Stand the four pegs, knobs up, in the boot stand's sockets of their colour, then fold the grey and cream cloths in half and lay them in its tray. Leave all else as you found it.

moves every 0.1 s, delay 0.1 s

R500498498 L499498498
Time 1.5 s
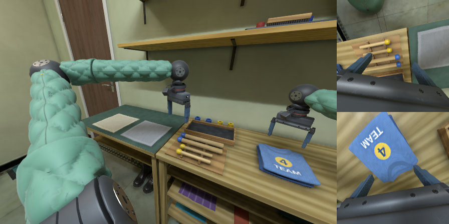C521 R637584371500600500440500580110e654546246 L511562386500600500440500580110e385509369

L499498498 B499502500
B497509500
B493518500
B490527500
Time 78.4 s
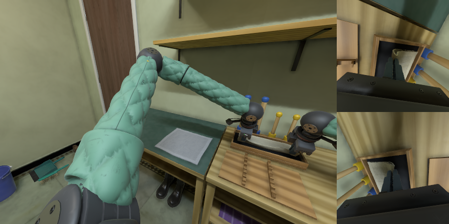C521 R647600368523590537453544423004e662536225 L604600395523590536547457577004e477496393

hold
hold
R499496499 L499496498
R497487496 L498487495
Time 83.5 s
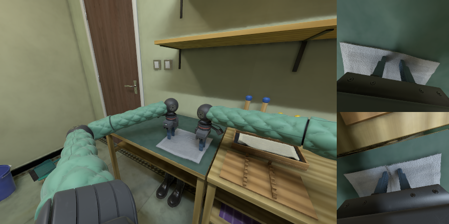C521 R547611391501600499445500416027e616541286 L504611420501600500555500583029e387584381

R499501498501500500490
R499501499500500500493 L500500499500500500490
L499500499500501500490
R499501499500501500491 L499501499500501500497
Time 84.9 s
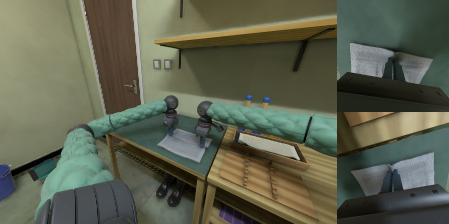C521 R547606390500600500444500417006e617539285 L504606419501600500556500583005e387582381

R500443498501499500500 L501443498
R501443499 L502442498
R506442500501500500500e492478499 L507441499501500499500
R514447499502500499500e496478496 L514446498502500499500
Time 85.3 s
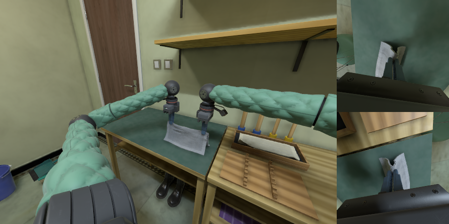C521 R547583390500600500445500417006e616529283 L504583419500600500555500583005e390571385

R528455498503500498500e504482491 L528455498503500498500
R541466498504500497500e511488487 L541465498505499498500
R551480499506500497500e517494484 L550480498506499497500
R556491499506499496500e520500483 L555490498506500496500
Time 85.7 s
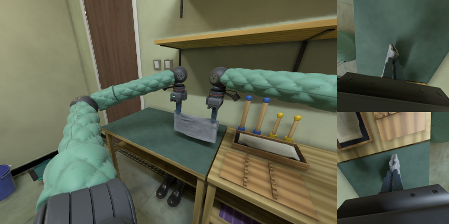C521 R560567390503600505445506417006e619519278 L517567419502600505555494583005e396547388

R557497499506499496500e521504483 L556497499506500495500e535448507
R556498500507500495500e520505484 L556499499507500495500e539454507
R555499499507500495500e520506483 L556500499507499495500
R555499499507500496500e519507484 L556499498507499495500
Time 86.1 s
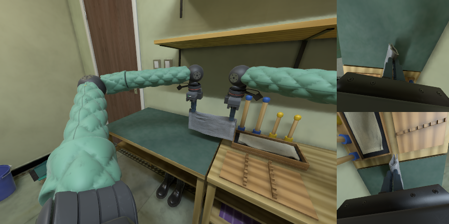C521 R583566391509599514446517417005e629518268 L540566419508599514554484583005e409523390

R557498498506500496500e519508483 L557498498507500495500
R559498499507500495500e518509484 L558499498507500495500
R556498499507499495500e516509486 L556499499506500495500
R556498499506499496500e515510486 L556499499506500495500
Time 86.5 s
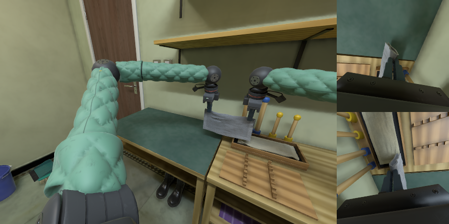C521 R606566391514596523448527419005e638519259 L563566419513596523552474581005e427507392

R556498499506500496500e514510487 L556499499507500495500
R557498499507500496500e514511487 L556499499507500495500
R556498499507500495500e513513488 L556498499507500495500
R557498499507500495500e512513489 L557499499507500495500
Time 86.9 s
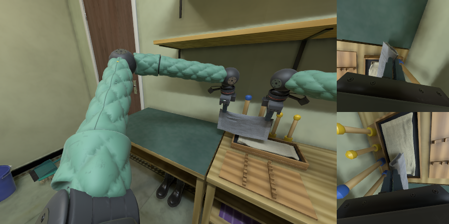C521 R629566391519593532450537422005e645521251 L586566419519593531550464578005e447497392

R556498499507499496500e511514490 L556499499507500495500
R554499498506499496500e510514491 L554500499507500495500
R550503497506500496500e509515494 L549504498506500495500
R538508496505500497500 L539509496504500497500
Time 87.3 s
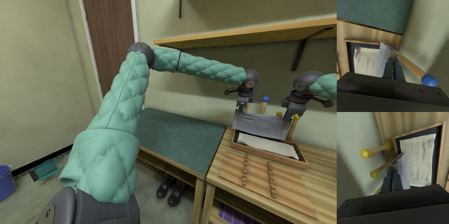C521 R652566392524589539453546425005e650525244 L608566419524589540548454575005e468491390

R526513495 L525514496503500498500
R514514495 L515514496
R505510497 L505510497
hold
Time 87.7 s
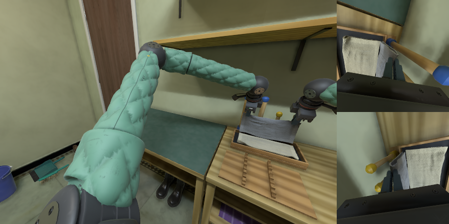C521 R661572390526587542454549426005e653529240 L618572418526587542547450573005e480491389

hold
hold
hold
hold
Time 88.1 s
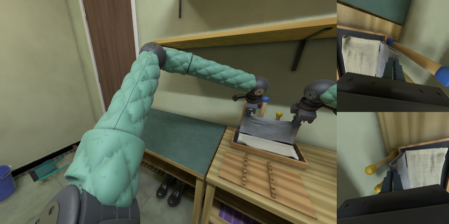C521 R662572390526587542454550426005e654529240 L618572418526587542546450573005e481491389

hold
R499498498
hold
hold
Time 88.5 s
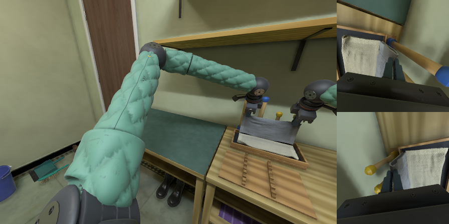C521 R661573390526587542454550426005e653530240 L618573418526587542546450573005e481491389

hold
hold
hold
hold
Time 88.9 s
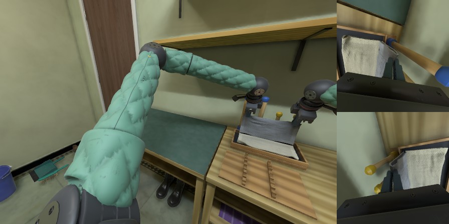C521 R662573390526587542454550426005e654529240 L618573418526587542546450573005e481491389

hold
hold
hold
hold
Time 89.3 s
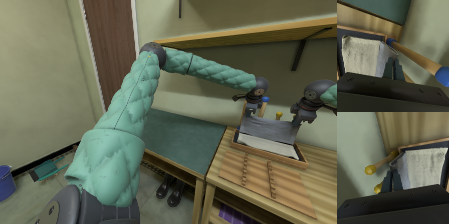C521 R661573390526587542454550426005e654529240 L618573418526587542546450573005e481491389

hold
hold
hold
R498507497 L498507497500499500500
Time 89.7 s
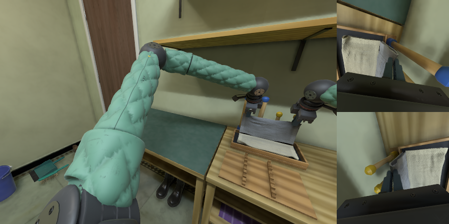C521 R661573390526587542454550426005e654529240 L618573418526587542546450573005e481491389

R496515494 L495515494
R492519487499500500500 L491519486499500500500
R487517480e506507492 L487517479499500500500
R484516475499500500500 L484515474499500500500
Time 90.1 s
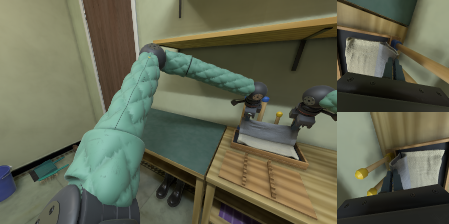C521 R659579387526587542454549426005e655532238 L616579414526587542546451574005e480492390

R484516473 L484515473499500501500
R485517475 L486516476
R487519477 L487519478e503509505
R488519480 L488518479500500499500
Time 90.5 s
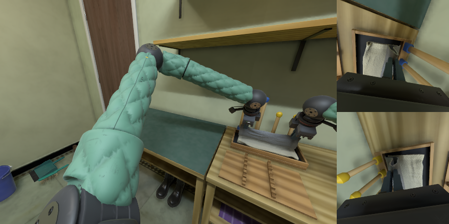C521 R653586377526587541454549426005e659533230 L610586405525588541546452574005e478492390

R488518481500500500500 L488518480
R488518481 L488518481501500499500
R489518481501500499500e505510492 L489518481
R491516483e504509494 L490516483501500500500
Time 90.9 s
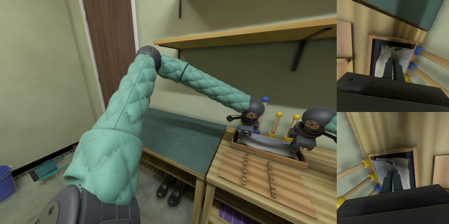C521 R649595370526587541454549426005e662536224 L605594397526587542546451574005e476494392

R492513486501500500515e503509497 L492513486501500500515
R495506492 L495506492
R498502496
hold
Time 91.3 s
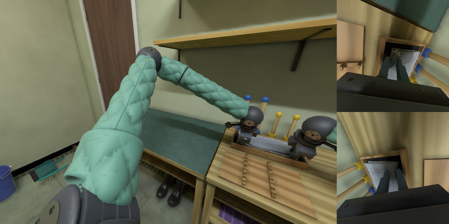C521 R646600366527587542454550427020e664537221 L602599393527587542546450574020e476495392

R500497498 L500497499
R498490496 L498490496
R496481492500500500540 L496481492500500500540
R492471488500500500540 L493470488500500500540
R490464484500500500540 L490464484500500500540e491490495
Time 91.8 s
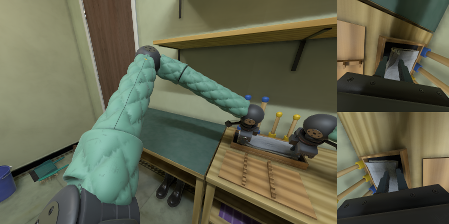C521 R645597364527587542454550426020e664536219 L602596391526587542546450574041e475493391

R489459481500500500540 L488460481500500500540e488489494
R489459479500500500540 L487459481500500500540e488489493
R489462480500500500540 L488461481500500500540e489489493
R490467483500500500525 L489467483e492491494
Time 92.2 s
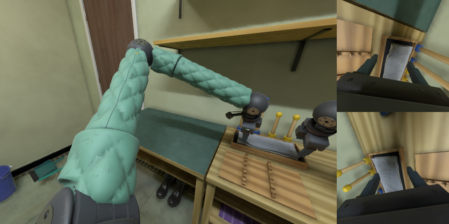C521 R641581358527587542454550427085e664528214 L597581385527587542546450574092e467488388

R493475487 L492475487e496493495
R494483490 L495482490e500495497
R497490494 L497490494e504499499
L499495497
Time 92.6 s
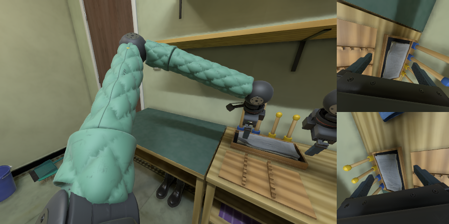C521 R638571352527587542454550427110e664523210 L594571380527587542546450574110e462484386

hold
hold
R499498499
hold
